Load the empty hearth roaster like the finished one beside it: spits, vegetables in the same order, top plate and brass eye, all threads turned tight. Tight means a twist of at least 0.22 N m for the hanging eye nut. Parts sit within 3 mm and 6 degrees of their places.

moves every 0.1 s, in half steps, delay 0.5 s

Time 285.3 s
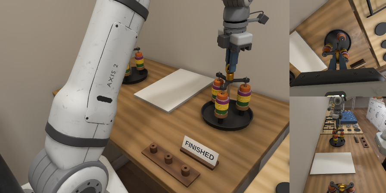C532 R560583413500600500519500402008e495498351

R501500499500612500500
R500500497500612500500
R500500497499614499500
R500500497499614499500
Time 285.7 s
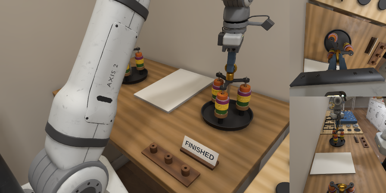C532 R560583413500600501445501416008e495497351

R499500499500612500500
R499500499500612500500
R499500499500612500500
R499500499500612500500
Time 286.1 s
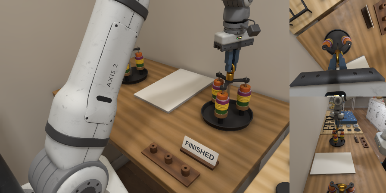C532 R560583413500600501402500480008e495497351

R499500499500612500500
R499500499500612500500
R499500499500612500500
R499500499500612500500
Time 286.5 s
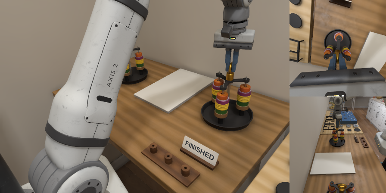C532 R560583413501600501423500564008e495497351

R497500500500612500500
R497500500500612500500
R497500500500612500500
R497500500500612500500
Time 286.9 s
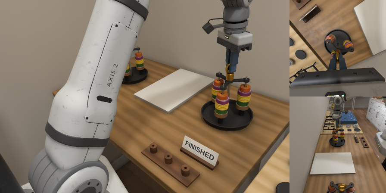C532 R560583413501600500492500600008e495497351

R497500500500612500500
R497500500500612500500
R497500500500612500500
R499500501500610500500
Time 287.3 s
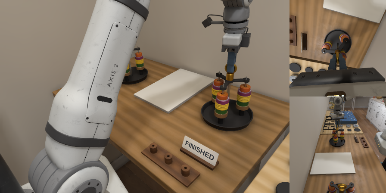C532 R560584412501600500565500576008e495497351

R499500501500596500500
R500500500500578500500
R500500500500554500500
R500500500500534500540
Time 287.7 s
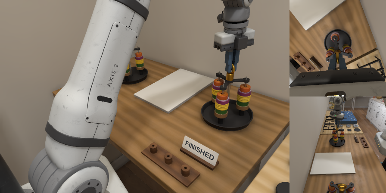C532 R560584412500600500599500517008e495498351

R500500500500518500540
R500500500500510500540
R500500500500504500540
R500500500500500500535
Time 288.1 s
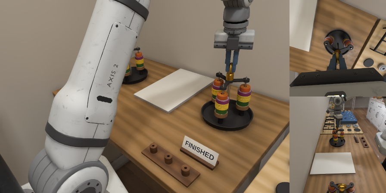C532 R560584412500600500589500455008e495498351

hold
hold
hold
hold
